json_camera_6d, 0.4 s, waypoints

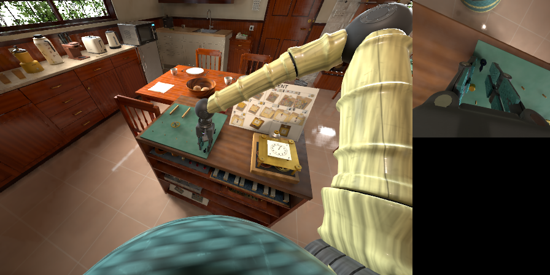R -4 44 741, 0 70 71, -96 -20 20, 30. Base. Camera 605, 0 -70 -71
{"arm": {"position": [-0.004, 0.044, 0.741], "rotation": [-0.287, 0.682, -0.673, -0.958, -0.203, 0.202], "gripper": 0.030}, "base": [0.000, 0.000, 0.000]}

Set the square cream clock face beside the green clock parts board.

{"arm": {"position": [0.053, 0.019, 0.698], "rotation": [-0.287, 0.680, -0.675, -0.958, -0.203, 0.202], "gripper": 0.070}, "base": [0.000, 0.000, 0.000]}
